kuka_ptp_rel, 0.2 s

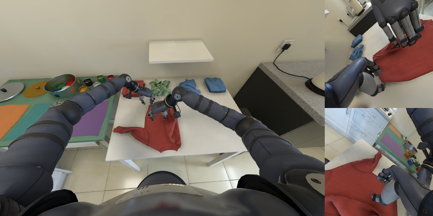R joints 48 28 -63 98 72 -66 -31, 467 -5 103, 0 0 -100, 6 100 0, 42, tips 15 18 124, 21 75 126, 4 75 125, -12 76 122, -28 78 109. L joints 67 21 -81 55 106 -59 -65, 615 65 78, 0 0 -100, -7 100 0, 29, tips 15 -25 124, 21 -69 125, 4 -69 125, -12 -70 122, -27 -71 109. Torso joints 739. Base. Camera 124 -5 662, 60 -4 -80, -7 -100 0

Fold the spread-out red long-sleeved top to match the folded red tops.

R: PTP_REL {A1 -0.75, A2 -1.05, A3 -1.10, A4 2.60, A5 -2.62, A6 -0.01, A7 3.60}
R: GRIP(41.6)
L: PTP_REL {A1 -0.33, A2 -1.40, A3 0.25, A4 -2.30, A5 0.10, A6 -0.06, A7 -1.16}
L: GRIP(28.8)
